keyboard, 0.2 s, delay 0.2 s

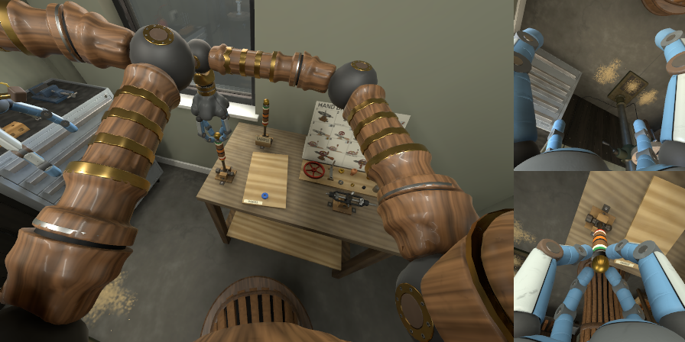R -160 488 568, 0 100 0, 81 0 -58, 35, tips 0 -27 179, 27 0 179, 0 28 178, -27 0 178. L -576 334 318, -2 100 5, 88 4 -47, 195, tips 0 110 179, 110 0 179, 0 -110 179, -110 0 179. Camera 760, 0 79 62, 100 0 0

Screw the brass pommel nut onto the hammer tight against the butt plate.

R> r1 x3 thumb 0 2 0 index -3 0 0 middle 0 -2 1 ring 3 0 1
